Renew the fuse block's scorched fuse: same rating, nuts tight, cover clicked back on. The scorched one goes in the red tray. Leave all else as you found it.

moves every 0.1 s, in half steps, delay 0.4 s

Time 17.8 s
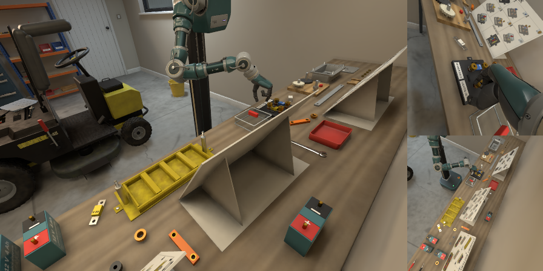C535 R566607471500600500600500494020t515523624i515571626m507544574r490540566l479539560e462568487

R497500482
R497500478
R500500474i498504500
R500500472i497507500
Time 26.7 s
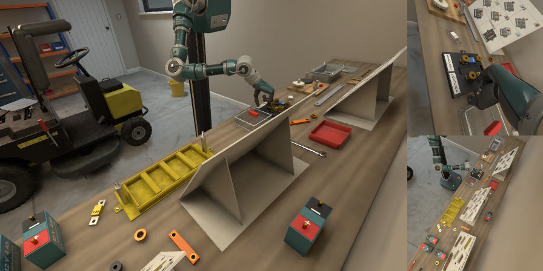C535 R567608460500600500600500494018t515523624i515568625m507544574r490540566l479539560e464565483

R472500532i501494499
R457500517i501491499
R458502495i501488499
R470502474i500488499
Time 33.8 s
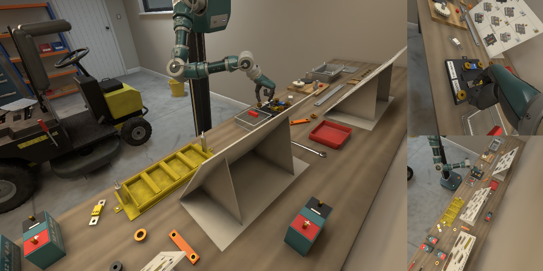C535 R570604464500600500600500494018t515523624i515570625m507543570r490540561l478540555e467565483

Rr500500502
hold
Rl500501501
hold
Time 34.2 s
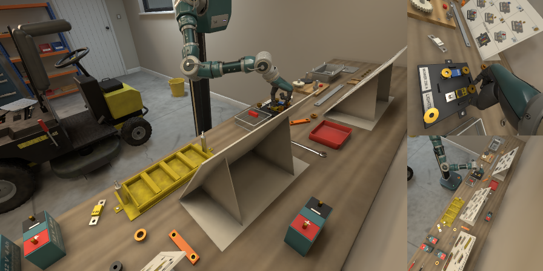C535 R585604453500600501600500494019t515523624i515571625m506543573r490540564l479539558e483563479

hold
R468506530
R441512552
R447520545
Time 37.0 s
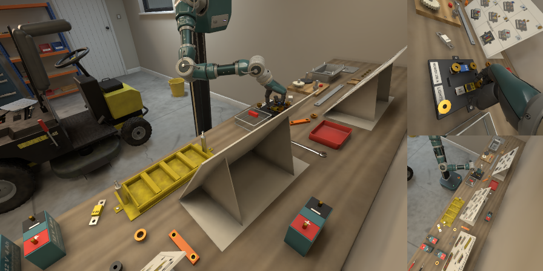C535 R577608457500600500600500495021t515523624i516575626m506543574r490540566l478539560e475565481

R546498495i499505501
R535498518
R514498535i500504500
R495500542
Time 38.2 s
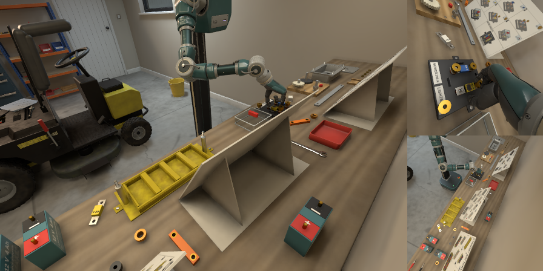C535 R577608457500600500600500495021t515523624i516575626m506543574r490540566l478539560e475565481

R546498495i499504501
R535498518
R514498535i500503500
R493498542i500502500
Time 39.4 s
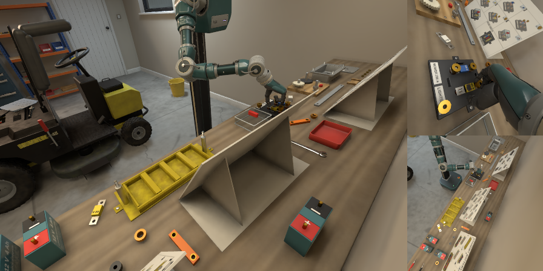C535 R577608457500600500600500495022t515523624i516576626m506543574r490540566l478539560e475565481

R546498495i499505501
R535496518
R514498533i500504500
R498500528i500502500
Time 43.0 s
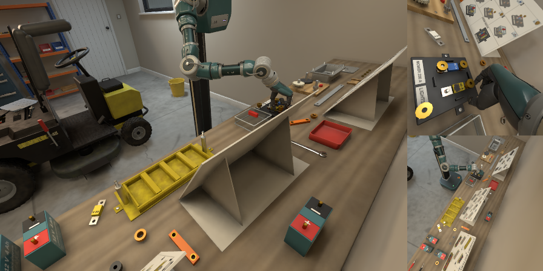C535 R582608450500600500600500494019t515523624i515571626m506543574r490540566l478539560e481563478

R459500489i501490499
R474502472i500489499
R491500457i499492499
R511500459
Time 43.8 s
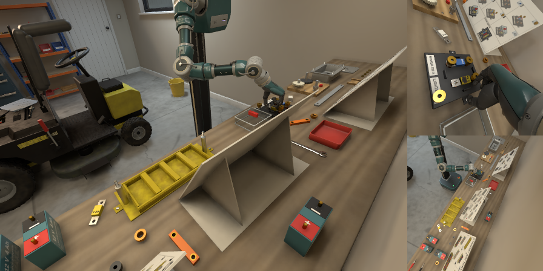C535 R575608451500600500600500494017t515523624i516567625m506543574r490540566l478539560e473563479

R493498542
R484500539
R468502526i501494499
R457502511i501491499
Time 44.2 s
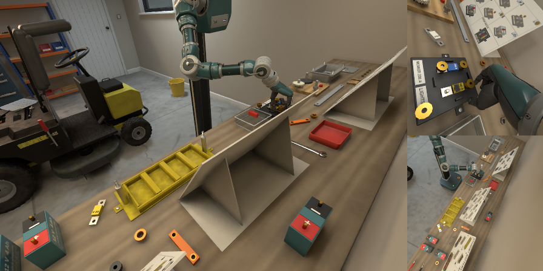C535 R582608450500600500600500494019t515523624i514571625m506543574r490540566l478539560e481562478

R461502490i501489499
R474502472i500489499
R492500459i499494499
R510500463i499498499
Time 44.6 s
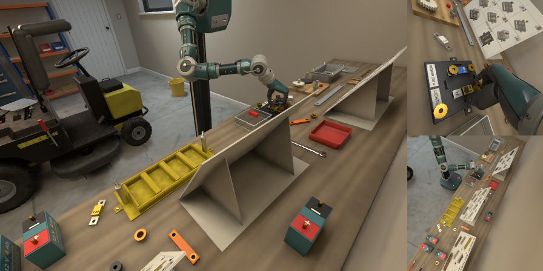C535 R578607457500600500600500495023t515523624i516578626m506543574r490540566l478539560e475564480

R534498476i499502500
R546498495i499504501
R535498518i500504501
R512498535i500503500
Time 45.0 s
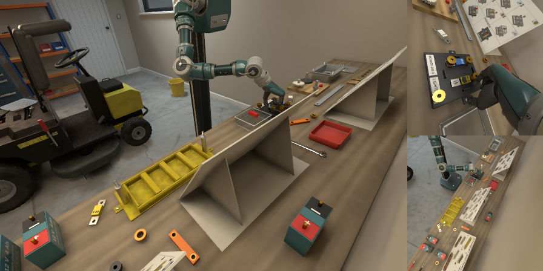C535 R575608451500600500600500494017t515523624i516567625m506543574r490540566l478539560e473563479

R494498540
R484500537
R468502524i500495500
R457502509i500494499
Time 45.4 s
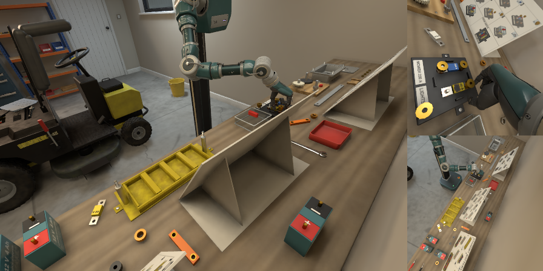C535 R582608451500600500600500494019t515523624i515572626m506543574r490540566l478539560e481562478

R463502490i500493499
R476500470i499493499
R494500464
R510500463
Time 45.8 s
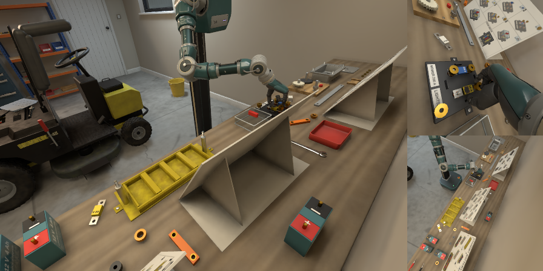C535 R578607457500600500600500495021t515523624i516575626m506543574r490540566l478539560e475564480

R534498476i500501500
R551498493i500502500
R547500519
R532502534
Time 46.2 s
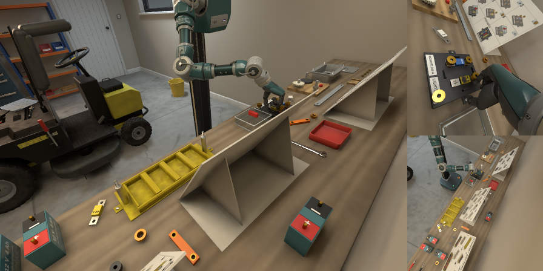C535 R575608451500600500600500494018t515523624i515568625m506543574r490540566l478539560e473563479

R514500527
R503500512
hold
hold
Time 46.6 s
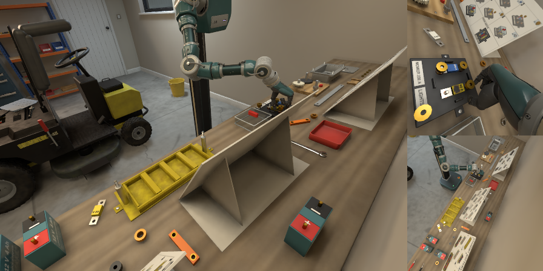C535 R584608452500600500600500494019t515523624i515570625m506543574r490540566l478539560e483563478

hold
hold
hold
Rt500504500i500497500
hold
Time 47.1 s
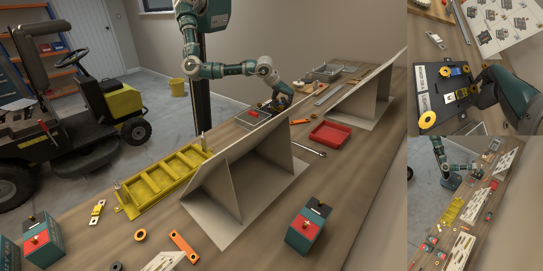C535 R585608453500600500600500494019t515523624i515570625m506543574r490540566l478539560e483563479

Rt500504500i500497500
Rt500503500i500497500
Rt500503500i500496500
Rt500503500
Rt500499500i500499500
Rt501506498i501494498m500500499r500500499l501500499
Rt502512496i502487496m500500497r500500497l501500497
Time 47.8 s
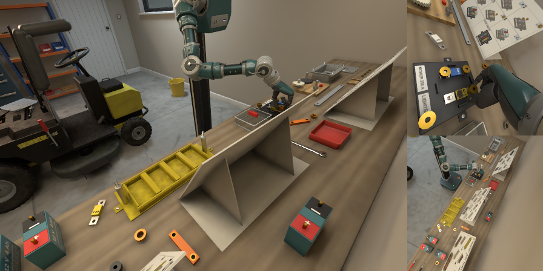C535 R585608453500600500600500494012t515528624i515567625m506543574r490540566l478539560e483563479

Rt502516495i502484495
R500496502t501515496m500500497r500500497l501500497
R500492502m500500497r500500497l501500498
R502486502m500500497l500500498
R502482502m500500497r500500497l500500498
R498476508m500500497l500500498
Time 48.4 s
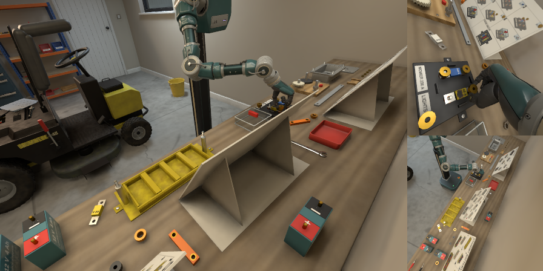C535 R585608453500600500600500494009t515530623i515566625m506543571r490540563l479539557e483563479

R493470518m500500497r500501497l500501498
R484474537
R474486563m500500497r500501498l500501498
R465496582
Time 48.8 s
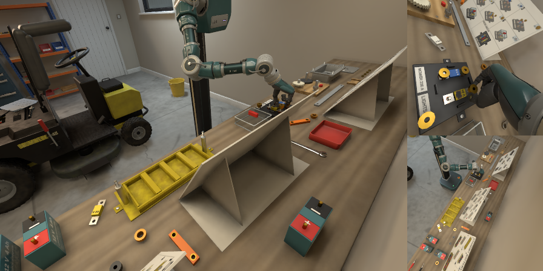C535 R585606453500600500600500494009t515530624i515565625m506544568r490540560l479539555e483563478

R461500588
R465508582m500502499r500501499l500501499
R472526570
R481540549
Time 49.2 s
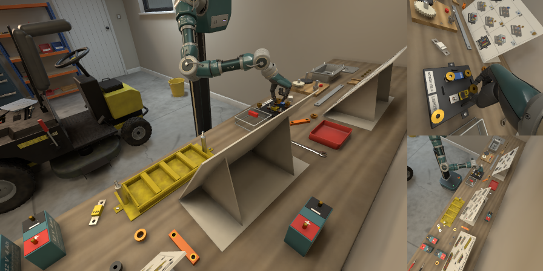C535 R581601462500600500600500494009t515530624i515565625m506544564r490541557l478541552e476565481

R491544523t500514496r499502499
R498536506
R500524502
R500512502
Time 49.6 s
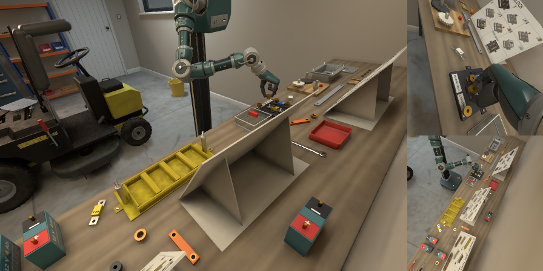C535 R575604476500600500600500494010t515530624i515565625m506545563r490541556l478542551e470568485

hold
hold
R500500504
hold
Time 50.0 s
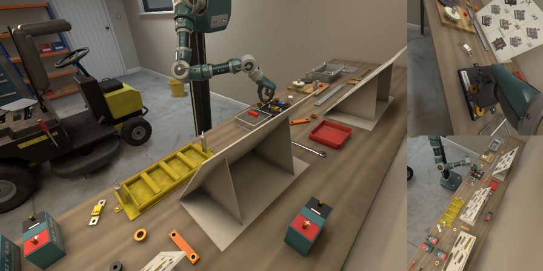C535 R573611478500600500600500494010t515530624i515565625m506545562r490543556l478542551e468569488

hold
hold
hold
hold
hold
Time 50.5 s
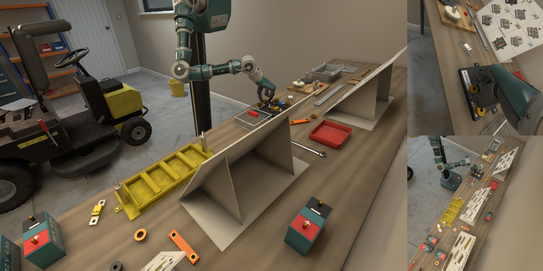C535 R573612478500600500600500494010t515530624i515565625m506545562r490543556l478542551e468570488

R500502502t500507498i501492498
R500504502t501500500i500499500
R500502504t500499500i500501500
R500500504t500499500i500502500
Rt500498500i500502500
R502496502t500498500i500502500
R500490502496496498500t500498500
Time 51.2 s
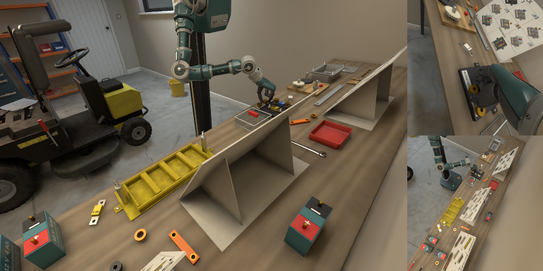C535 R573612478500600500600500494011t515529624i515566625m506545562r490543556l478542551e468570488

R500484504492490498500t500497500m500499504r500499502l500499501
R500480504486484495500i500501500m500498507r500498506l500500503
R500474504484480495500t500497500m500498507r500499505l500499504
R500474504484478495500t500498501m500498504r500499503l501497504
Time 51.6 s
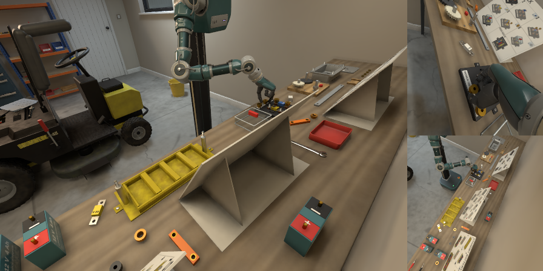C535 R573612479500600500600500494015t515527624i515569625m506546563r490543556l478542551e468570488

R500478504486482495500m500499504r500498504l501498505
R500486504490490497500m500500502
Rm500500502
Rm500501502r500500502l500500502
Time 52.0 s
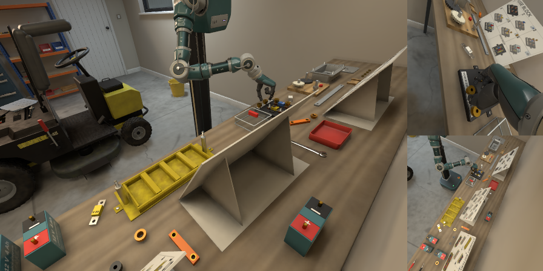C535 R573607479504600491600497506018t515524624i515570625m506543569r490541561l478541554e466567485

hold
R500500502500498500500t500504500i500498501m500501502r500501502
R502498496496494498500i500496501r500501501
R503496490490488495500t500502500i500499500l501500500
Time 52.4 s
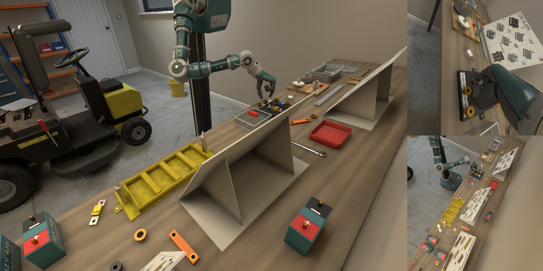C535 R573605479506599485599496513018t514523625i515570625m506542572r490539565l478539559e465567484

R505494482486482495500t501507498i501493498m500500499r500500499l501500499
R507492478482478495500t500501500i500498500m500501500r501500500l501500500
R510492475480474493500i500499500r501500500
R508494472478472493500m500500501r500500501
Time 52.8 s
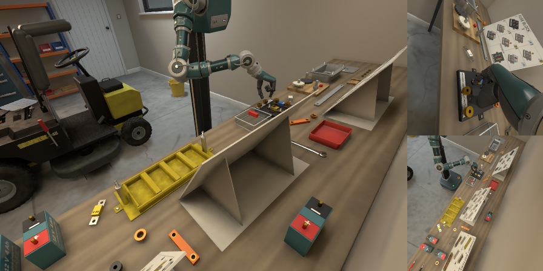C535 R574605477508598483598495518014t515526625i515568626m506543574r490540566l478539560e465566483

R508494470478472493500t500499500r499500500
R508498472478474493500
R508500472479474491500
R508504474478472493500
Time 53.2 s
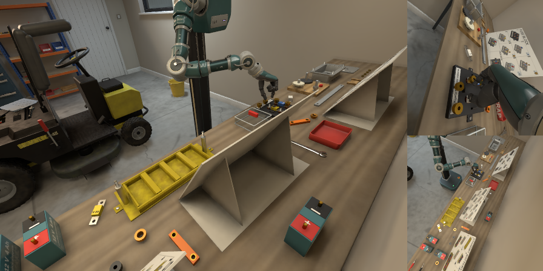C535 R575603472515595474594494533012t515528624i515566625m506544574r491540566l479539560e465563480

R506506472478474493500
R508508474480476493500
R505506480486480495500e500492492
R503504486490486497500e502496494
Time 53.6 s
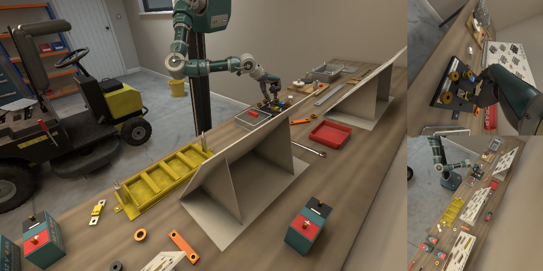C535 R578603465528588462584496554013t515527624i515566625m506543574r490540566l479539560e464557474

R502502496494492498500e500498498
hold
R500500504
hold
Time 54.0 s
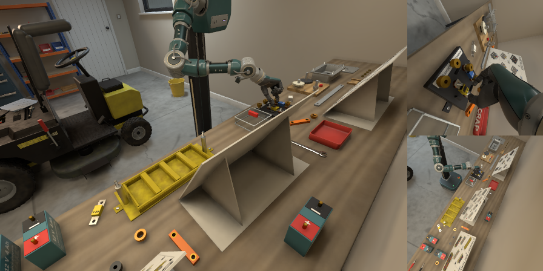C535 R579605460537583458576500565013t515527624i515566625m506543574r490540566l479539560e464555472

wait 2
R502514502
R502526500
R500532502
R500524502
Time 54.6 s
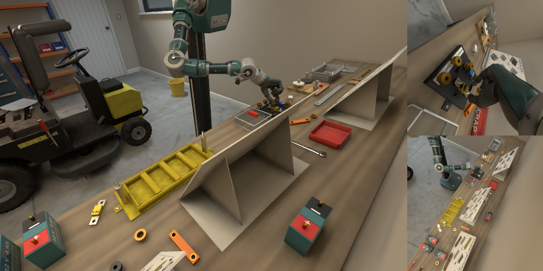C535 R579605459538582457575500567013t515527624i515566625m506543574r490540566l479539560e464555472

R500518504
R502512502
hold
hold
